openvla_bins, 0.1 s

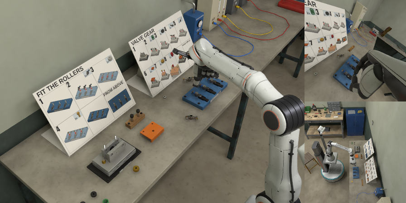R 214 -86 1527, -9 72 69, 50 -57 65, 0, tips 25 51 155, 26 79 157, 10 64 89, -14 60 80, -31 59 73. Base. Camera 1099, 0 -75 -67

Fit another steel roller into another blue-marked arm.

141 128 142 128 131 131 0 128 128 128 128 128 128 128 128 128 128 128 128 128 128 128 128 128 128
